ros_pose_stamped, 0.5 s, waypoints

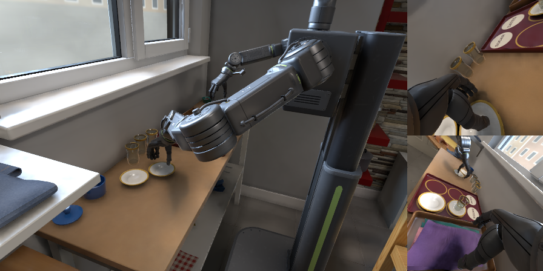R 436 -332 151, 0 0 -100, 57 82 0, 70, tips 13 -2 105, 20 80 106, 6 81 105, -8 34 55, -18 33 50. L 496 172 34, -1 0 -100, -93 37 1, 52, tips 13 -7 104, 18 -72 106, 4 -72 105, -11 -73 102, -23 -74 92. Base. Camera 107 874 514, 28 -86 -43, -94 -34 5
right_pose: {position: {x: 0.4362, y: -0.3319, z: 0.1514}, orientation: {x: -0.301, y: -0.954, z: -0.001, w: 0.000}}
right_gripper: {position: 0.0697}
right_thumb: {thumb_x: 0.0126, thumb_y: -0.0019, thumb_z: 0.1047}
right_index: {index_x: 0.0202, index_y: 0.0802, index_z: 0.1056}
right_middle: {middle_x: 0.0057, middle_y: 0.0807, middle_z: 0.1051}
right_ring: {ring_x: -0.0079, ring_y: 0.0338, ring_z: 0.0553}
right_little: {little_x: -0.0177, little_y: 0.0325, little_z: 0.0499}
left_pose: {position: {x: 0.4961, y: 0.1725, z: 0.0335}, orientation: {x: 0.559, y: -0.829, z: -0.004, w: 0.004}}
left_gripper: {position: 0.0522}
left_thumb: {thumb_x: 0.0129, thumb_y: -0.0073, thumb_z: 0.1043}
left_index: {index_x: 0.0175, index_y: -0.0723, index_z: 0.1055}
left_middle: {middle_x: 0.0037, middle_y: -0.0719, middle_z: 0.1049}
left_ring: {ring_x: -0.0105, ring_y: -0.0728, ring_z: 0.1018}
left_little: {little_x: -0.0228, little_y: -0.0735, little_z: 0.0918}
base: {forward: 0.0000, left: 0.0000, turn_left: 0.000}

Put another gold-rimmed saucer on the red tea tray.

right_pose: {position: {x: 0.4362, y: -0.3318, z: 0.1515}, orientation: {x: -0.301, y: -0.954, z: -0.001, w: 0.000}}
right_gripper: {position: 0.0696}
right_thumb: {thumb_x: 0.0127, thumb_y: -0.0019, thumb_z: 0.1047}
right_index: {index_x: 0.0202, index_y: 0.0803, index_z: 0.1056}
right_middle: {middle_x: 0.0056, middle_y: 0.0801, middle_z: 0.1051}
right_ring: {ring_x: -0.0079, ring_y: 0.0338, ring_z: 0.0554}
right_little: {little_x: -0.0176, little_y: 0.0325, little_z: 0.0499}
left_pose: {position: {x: 0.4784, y: 0.1858, z: 0.0512}, orientation: {x: 0.630, y: -0.773, z: 0.050, w: -0.050}}
left_gripper: {position: 0.0456}
left_thumb: {thumb_x: 0.0129, thumb_y: -0.0117, thumb_z: 0.1043}
left_index: {index_x: 0.0175, index_y: -0.0693, index_z: 0.1052}
left_middle: {middle_x: 0.0037, middle_y: -0.0691, middle_z: 0.1049}
left_ring: {ring_x: -0.0105, ring_y: -0.0687, ring_z: 0.1018}
left_little: {little_x: -0.0231, little_y: -0.0708, little_z: 0.0917}
base: {forward: 0.0000, left: -0.0001, turn_left: 0.000}
